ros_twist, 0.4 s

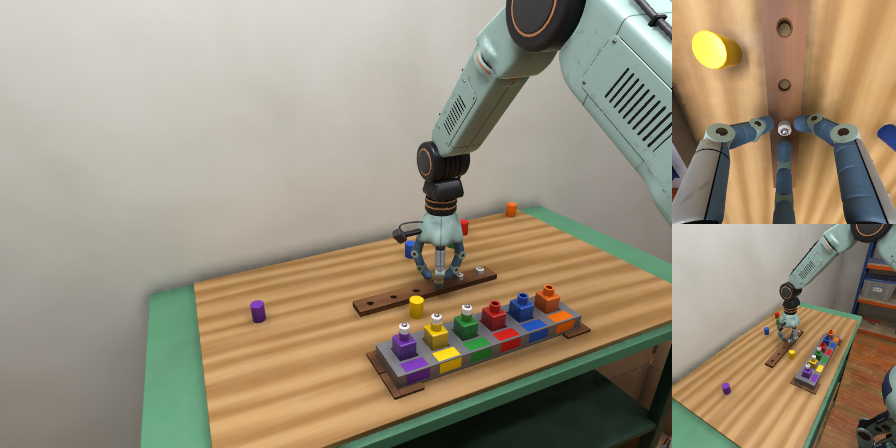R 543 -21 895, 0 -1 -100, 87 -49 1, 28, tips 0 -22 146, 19 10 146, -19 11 147. Base. Camera -115 401 1376, 87 -27 -42, -33 -94 -6

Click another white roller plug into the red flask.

twist: {linear: {x: 0.000, y: 0.000, z: -0.012}, angular: {x: 0.00, y: 0.00, z: 0.00}}
gripper: {position: 0.026}
thumb: {thumb_x: 0.000, thumb_y: 0.007, thumb_z: 0.000}
index: {index_x: -0.007, index_y: -0.004, index_z: 0.000}
middle: {middle_x: 0.006, middle_y: -0.005, middle_z: 0.000}
cmd_vel: {linear: {x: 0.000, y: 0.000}, angular: {z: 0.000}}
